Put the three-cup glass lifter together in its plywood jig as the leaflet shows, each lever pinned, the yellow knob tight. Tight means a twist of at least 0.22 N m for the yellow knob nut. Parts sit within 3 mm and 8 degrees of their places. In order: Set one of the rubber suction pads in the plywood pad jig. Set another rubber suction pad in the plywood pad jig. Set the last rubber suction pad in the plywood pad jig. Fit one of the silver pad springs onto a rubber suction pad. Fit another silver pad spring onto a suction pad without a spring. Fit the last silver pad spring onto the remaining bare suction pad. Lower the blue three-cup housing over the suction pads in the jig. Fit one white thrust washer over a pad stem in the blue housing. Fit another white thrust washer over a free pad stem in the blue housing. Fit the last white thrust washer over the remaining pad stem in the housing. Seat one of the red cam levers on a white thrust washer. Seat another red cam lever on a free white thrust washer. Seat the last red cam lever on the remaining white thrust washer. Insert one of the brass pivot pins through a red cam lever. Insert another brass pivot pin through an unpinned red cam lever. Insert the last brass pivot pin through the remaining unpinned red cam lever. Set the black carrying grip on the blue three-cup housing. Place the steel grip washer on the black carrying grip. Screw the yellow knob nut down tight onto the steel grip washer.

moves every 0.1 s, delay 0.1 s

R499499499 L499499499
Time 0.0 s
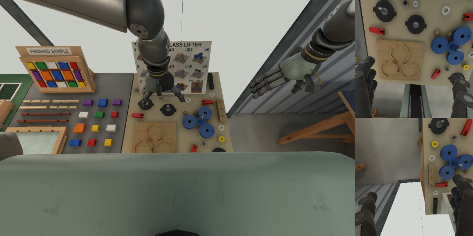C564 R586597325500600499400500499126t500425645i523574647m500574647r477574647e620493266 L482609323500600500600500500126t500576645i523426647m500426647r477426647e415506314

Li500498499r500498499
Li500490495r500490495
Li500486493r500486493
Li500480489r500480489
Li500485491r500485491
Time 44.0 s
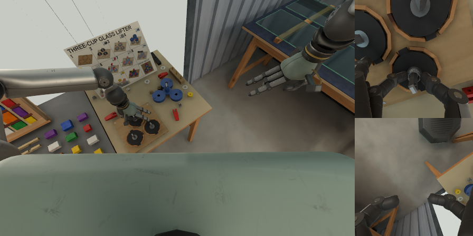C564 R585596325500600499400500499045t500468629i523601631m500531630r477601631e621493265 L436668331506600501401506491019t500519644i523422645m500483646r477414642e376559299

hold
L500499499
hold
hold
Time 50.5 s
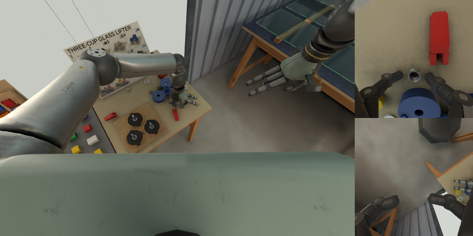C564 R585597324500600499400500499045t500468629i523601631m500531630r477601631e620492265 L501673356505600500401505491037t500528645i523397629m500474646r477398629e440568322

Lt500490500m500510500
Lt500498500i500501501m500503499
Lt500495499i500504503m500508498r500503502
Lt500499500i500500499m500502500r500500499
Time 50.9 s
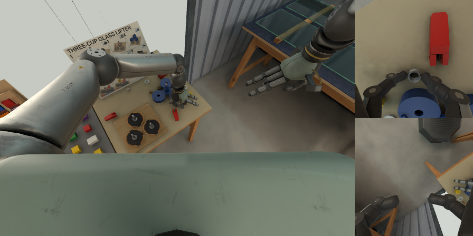C564 R585597324500600499400500499045t500468629i523601631m500531630r477601631e620492265 L501673356505600500401505491022t500521645i523397629m500481646r477398629e440568322

Lt500496501i500499499m500502501r500499499
Lt500499500m500501500r500498499
Lt500496498i500502502m500507497r500503503
Lt500495498i500506505m500509496r500506505
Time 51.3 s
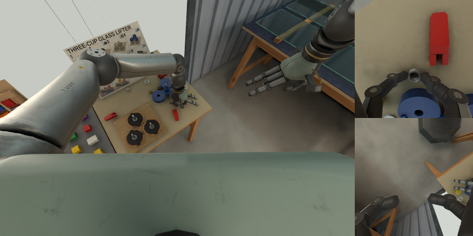C564 R585597324500600499400500499045t500468629i523601631m500531630r477601631e620492265 L500673356505600500401505491020t500520645i523397629m500482647r477397629e440568322

Lt500494498i500506505m500510497r500508507
Li500506505r500507505
L499495499t500494498i500506505r500505503
L498490498501500499500i500507505m500508497r500504503
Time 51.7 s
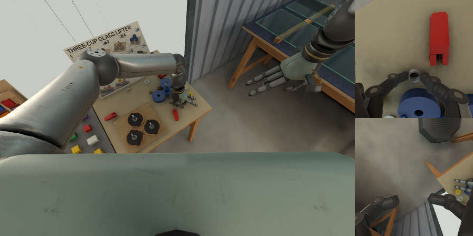C564 R585597324500600499400500499045t500468629i523601631m500531630r477601631e620492265 L501673356505600500401505491018t500520644i523403634m500484646r477407637e440568322

L492484492i500507504r500506504
L483480484i500507504
L475475477i500507504r500502501
L469471471i500507504r500501500
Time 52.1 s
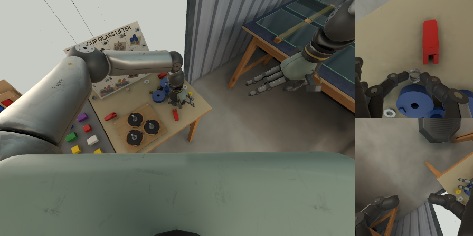C564 R585597324499600499400499499045t500468629i523601631m500531630r477601631e620492265 L497667353506600501401506491018t500520644i523412640m500484646r477413641e432565323

L466471468i500507504r500501500
L464473466r500503501
L462479465i500504501r500504502e459484490
L460487463r500505502e463480489
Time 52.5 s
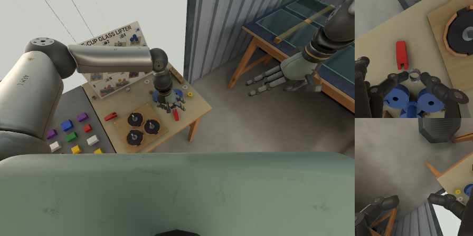C564 R585596324500600499400499499045t500468629i523601631m500531630r477601631e620493265 L483655339506600502401506491018t500520644i523420644m500484646r477415642e412559321

L459494462i500502500r500505502e463483486
L460498463
L468504470
L481511482
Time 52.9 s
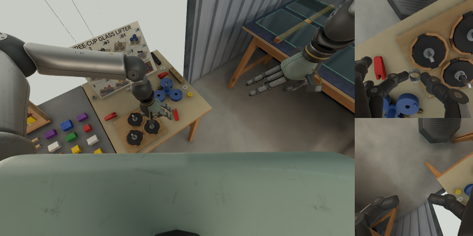C564 R585596325499600499400499499045t500468629i523601631m500531630r477601631e620493265 L466652324506600502401506491018t500520644i523423645m500484646r477421644e394552314

L492511492
L497505498
hold
hold
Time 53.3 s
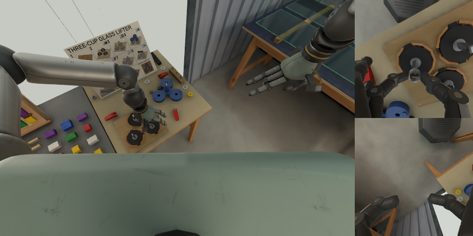C564 R585596325500600499400500499045t500468629i523601631m500531630r477601631e621492265 L461655319506600501401506491018t500520644i523423645m500484646r477421644e390555311

L500499498
L500500498
L500503499500500501500
L500505500
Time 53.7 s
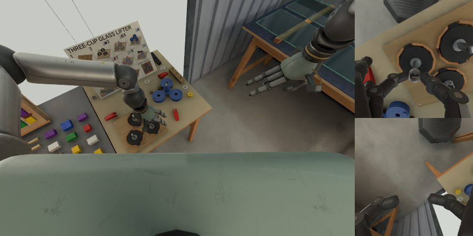C564 R585596325500600499400500499045t500468629i523601631m500531630r477601631e621492265 L461655319506600501401506491018t500520644i523423645m500484646r477421644e390555311

L500505499
L499505499
L499505499
L499505499
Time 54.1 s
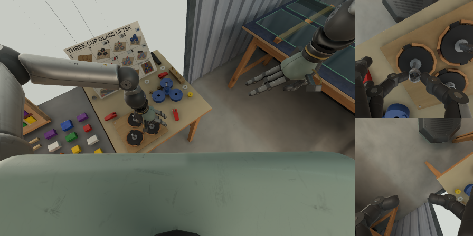C564 R585596325500600499400500499045t500468629i523601631m500531630r477601631e620492265 L461658319505600501401505491018t500520644i523423645m500484646r477421644e391556311

L499505499
L499505499
L500505499
L500505499
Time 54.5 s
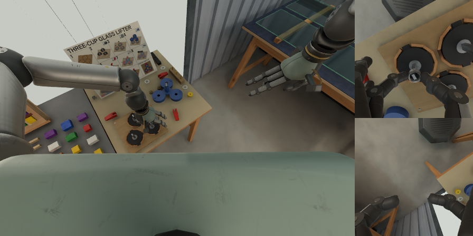C564 R585596325500600499400500499045t500468629i523601631m500531630r477601631e621492265 L461660319505600501401505491018t500520644i523423645m500484646r477421644e391558311

L500505499
L499505499
L499505499
L499505499
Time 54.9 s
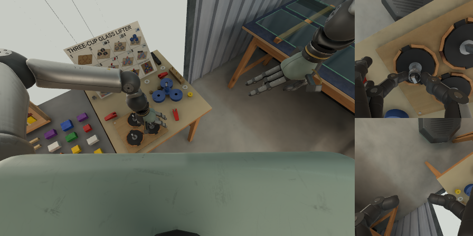C564 R585596325500600499400500499045t500468629i523601631m500531630r477601631e620492265 L461663319505600501401505491018t500520644i523423645m500484646r477421644e392559311

L499505499
L499505499
L500505499
L500505499
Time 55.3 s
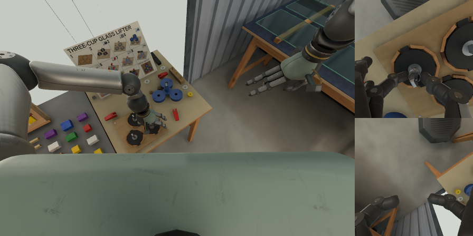C564 R585596325500600499400500499045t500468629i523601631m500531630r477601631e620492265 L461665319505600501401505491018t500520644i523423645m500484646r477421644e392561311

L499505499
L499505499
L499505499
L499504499
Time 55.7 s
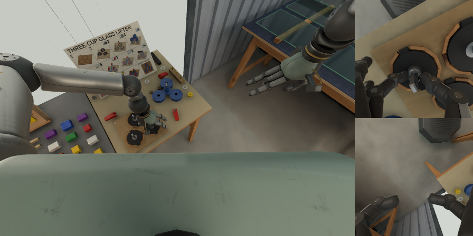C564 R585596325500600499400500499045t500468629i523601631m500531630r477601631e620492265 L461668319505600501401505491018t500520644i523423645m500484646r477421644e392562311

hold
L499499499
hold
hold
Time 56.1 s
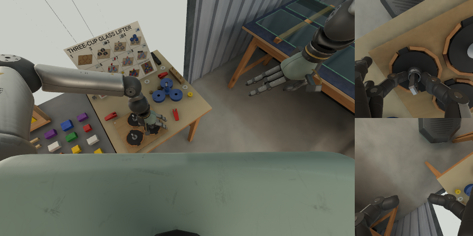C564 R585596325500600499400500499045t500468629i523601631m500531630r477601631e620493265 L461668320505600501401505491018t500519644i523423645m500484646r477421644e392563311

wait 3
Lt500497499m500506498
Lt500499500m500501500
Lt500501500m500499500
hold
Lt500501500m500499500
Lt500502500
Lt500505500i500497499m500495500r500497499
Lt500504500m500496500
